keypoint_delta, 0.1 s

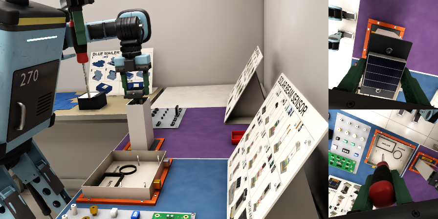R -200 27 751, 2 100 1, -41 0 91, 29. L -112 224 1026, 2 100 2, 98 -1 -18, 59. Base. Camera 428, -2 28 96, 100 9 0

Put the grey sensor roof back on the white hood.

R500500500489500526512500474 L501504500494500500503500498
